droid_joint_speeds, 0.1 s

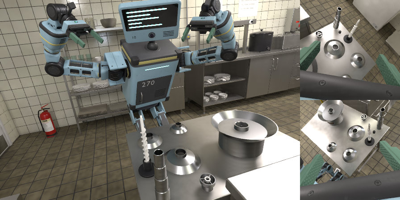R joints 76 104 13 110 -41 92 -1, 300 -379 572, 52 51 -68, 65 -76 -7, 110. L joints 125 31 -42 104 -81 89 22, 469 59 537, 30 -70 -65, -87 -48 12, 110. Torso joints 377. Base. Camera 1128 -470 568, -87 36 -35, 41 91 -10

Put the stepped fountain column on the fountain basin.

[0.02, -0.01, -0.01, 0.00, -0.01, 0.02, 0.01, 0.00, 0.01, -0.01, 0.00, 0.00, 0.00, 0.00, 0.01, 0.00, 0.000, 0.034, -0.031, -0.02]
